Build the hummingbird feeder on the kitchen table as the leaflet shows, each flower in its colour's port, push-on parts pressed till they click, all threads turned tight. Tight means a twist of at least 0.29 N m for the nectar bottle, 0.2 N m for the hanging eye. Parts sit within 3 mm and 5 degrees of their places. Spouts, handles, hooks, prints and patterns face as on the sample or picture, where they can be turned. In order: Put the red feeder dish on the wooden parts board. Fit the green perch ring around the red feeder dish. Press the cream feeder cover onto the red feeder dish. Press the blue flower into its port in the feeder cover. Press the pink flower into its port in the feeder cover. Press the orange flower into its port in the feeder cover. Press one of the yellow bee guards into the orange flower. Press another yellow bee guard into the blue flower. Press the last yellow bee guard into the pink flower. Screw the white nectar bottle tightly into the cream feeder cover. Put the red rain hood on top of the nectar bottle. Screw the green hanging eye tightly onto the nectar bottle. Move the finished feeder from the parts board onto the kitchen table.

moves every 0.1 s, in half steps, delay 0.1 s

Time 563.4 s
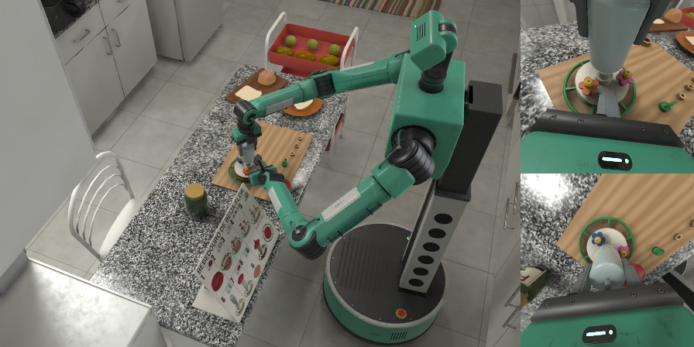C548 R475870610500600500595499530053e555825657 L480891605465554576591500542000e526835477

R499502498499618502500
R499502498499618502500
R498502499499612502500e507528473
R498502499499572502500
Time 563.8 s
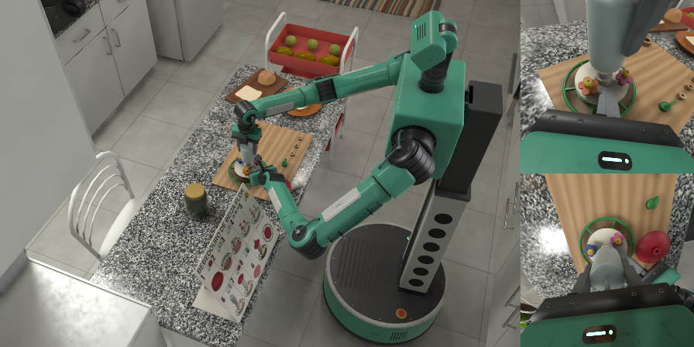C548 R475871610500600500585500448053e556830653 L480891605465554576591500542000e526835477

hold
R498500499500504500500
hold
R501500498500498500513
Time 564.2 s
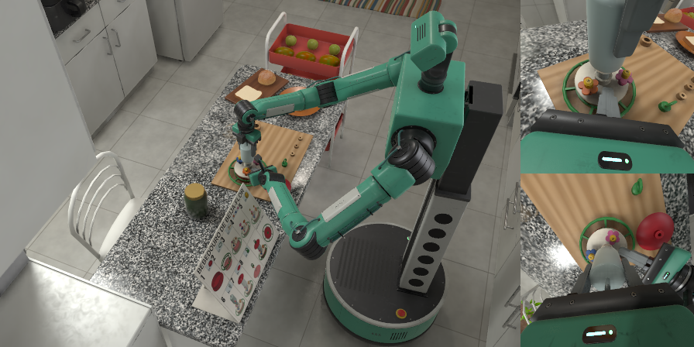C548 R475871610500600500578500438053e557831652 L480891605465554576591500542000e526835477

hold
R500500500
hold
R499500502500492500500
R499500502500452500500
